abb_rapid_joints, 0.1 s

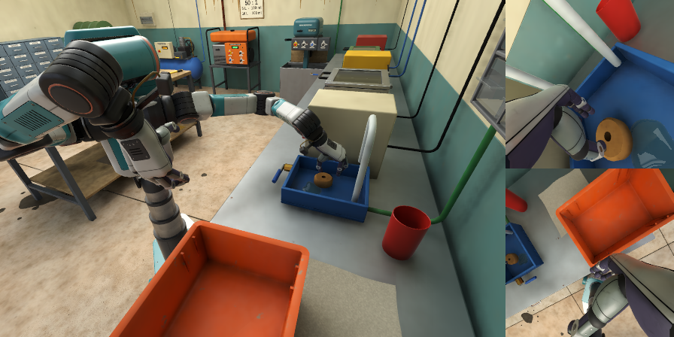R joints 115 1 -79 48 -57 106 -97, 498 126 345, -75 46 -49, 50 -10 -86, 93, tips 15 -7 122, 21 101 120, 4 102 123, -12 103 120, -28 100 100. L joints -45 77 55 104 47 -80 50, 385 644 76, -16 14 -98, -66 -75 0, 51, tips 14 -10 123, 22 -73 124, 3 -78 127, -15 -74 124, -32 -76 108. Torso joints 344. Camera 958 120 596, -78 29 -56, 37 93 -4
T_ROB_R: MoveAbsJ [114.6,0.8,-78.9,47.7,-56.6,106.4,-96.7], vmax, fine, tool0;
T_ROB_R: g_MoveTo 93.1;
T_ROB_R: Set_thumb [14.6,-6.8,122.0];
T_ROB_R: Set_index [21.3,101.1,119.8];
T_ROB_R: Set_middle [4.0,101.7,123.2];
T_ROB_R: Set_ring [-12.5,103.0,119.6];
T_ROB_R: Set_little [-28.4,99.6,99.6];
T_ROB_L: MoveAbsJ [-45.4,77.0,54.6,104.1,46.8,-80.4,49.8], vmax, fine, tool0;
T_ROB_L: g_MoveTo 50.9;
T_ROB_L: Set_thumb [14.0,-9.5,122.6];
T_ROB_L: Set_index [21.7,-73.2,123.8];
T_ROB_L: Set_middle [3.4,-77.6,126.5];
T_ROB_L: Set_ring [-14.6,-74.2,123.6];
T_ROB_L: Set_little [-32.2,-76.4,107.6];
Set_torso [344.5];

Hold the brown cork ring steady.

T_ROB_R: MoveAbsJ [114.5,0.8,-79.0,47.8,-56.7,106.3,-96.7], vmax, fine, tool0;
T_ROB_R: Set_thumb [14.8,-7.1,121.9];
T_ROB_R: Set_index [21.3,101.4,120.0];
T_ROB_R: Set_little [-28.4,99.5,99.4];
T_ROB_L: MoveAbsJ [-44.9,75.4,55.6,108.8,46.0,-84.1,51.2], vmax, fine, tool0;
T_ROB_L: g_MoveTo 83.3;
T_ROB_L: Set_thumb [14.8,1.6,121.9];
T_ROB_L: Set_index [20.7,-97.2,120.8];
T_ROB_L: Set_middle [3.5,-95.9,123.6];
T_ROB_L: Set_ring [-13.0,-93.3,120.6];
T_ROB_L: Set_little [-29.2,-92.4,102.6];
